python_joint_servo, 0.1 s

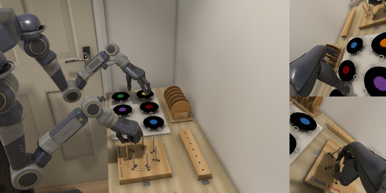R joints -9 4 -12 116 -14 -80 19, 447 -106 71, 9 0 -100, 100 0 9, 0, tips 18 34 106, 19 55 108, 7 44 67, -10 41 60, -22 41 54. L joints 32 27 -20 102 41 -90 -44, 515 209 130, 19 -1 -98, -69 70 -14, 96, tips 15 12 123, 23 -106 124, 6 -106 125, -10 -40 66, -21 -39 60. Torso joints 581. Base. Camera 402 -830 704, 12 86 -50, 99 -15 -3
right.servo_j([-0.165, 0.069, -0.211, 2.027, -0.247, -1.399, 0.339])
right.gripper.move(0.000)
right.move_thumb(0.018, 0.034, 0.106)
right.move_index(0.019, 0.055, 0.108)
right.move_middle(0.007, 0.044, 0.067)
right.move_ring(-0.010, 0.041, 0.060)
right.move_little(-0.022, 0.041, 0.054)
left.servo_j([0.555, 0.467, -0.353, 1.775, 0.719, -1.572, -0.771])
left.gripper.move(0.096)
left.move_thumb(0.015, 0.012, 0.123)
left.move_index(0.023, -0.106, 0.124)
left.move_middle(0.006, -0.106, 0.125)
left.move_ring(-0.010, -0.040, 0.066)
left.move_little(-0.021, -0.039, 0.060)
torso.move(0.581)
base.move(0.000, 0.000, 0.000)

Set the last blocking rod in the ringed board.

right.servo_j([-0.166, 0.071, -0.212, 2.026, -0.247, -1.401, 0.340])
right.gripper.move(0.009)
right.move_thumb(0.018, 0.028, 0.106)
right.move_index(0.018, 0.064, 0.108)
right.move_middle(0.007, 0.044, 0.069)
right.move_ring(-0.010, 0.041, 0.062)
right.move_little(-0.022, 0.041, 0.055)
left.servo_j([0.530, 0.525, -0.362, 1.669, 0.736, -1.578, -0.782])
left.move_ring(-0.010, -0.039, 0.067)
